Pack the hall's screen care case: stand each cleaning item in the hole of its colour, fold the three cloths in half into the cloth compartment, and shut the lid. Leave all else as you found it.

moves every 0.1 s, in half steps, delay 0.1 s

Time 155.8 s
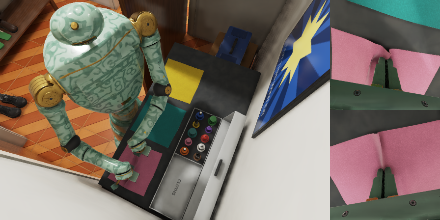C568 R441824283501600500409501542002e376767315 L455824315500600499591500458002e486755380

hold
hold
L502502502500500500500
hold
L502502504500500500504
hold
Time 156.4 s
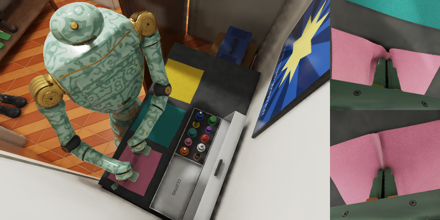C568 R441824283500600500409500542002e376767315 L455824315500600500591500458001e486755380

hold
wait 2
R498496500 L502498502
R498492500 L502492502
R500484498 L502484502
R500478498 L502480504
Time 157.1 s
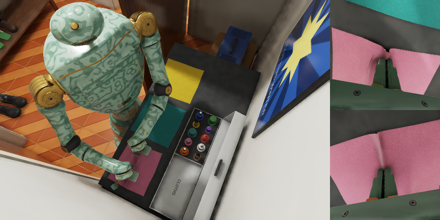C568 R441823284500600500409500542002e376767315 L455823315500600499591500458001e486755380

R500474498 L502476504502500500500
R500472498 L500474502
R498472498e502502502 L500474502
R498474498 L500476502
R498478498 L500480502
